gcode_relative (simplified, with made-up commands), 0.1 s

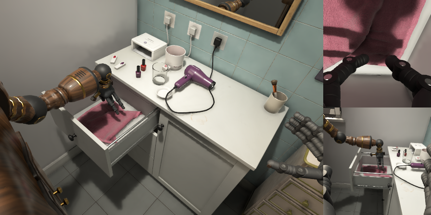R 608 -203 1125, -15 99 1, 98 15 14, 126, tips 0 -75 145, 23 74 147, 0 74 147, -23 74 147. L 544 565 701, 7 18 -98, -25 95 16, 22, tips 0 21 145, 23 -103 129, 0 -19 147, -23 -102 130. Camera 175 -180 1503, 52 47 -72, 73 -67 9

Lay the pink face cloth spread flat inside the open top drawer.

T1 G91 G1 X1.0 Y1.9 Z-0.3
T2 G91 G1 X-15.7 Y-15.9 Z-2.1 A1.5 B6.6 C-3.8 S22.3
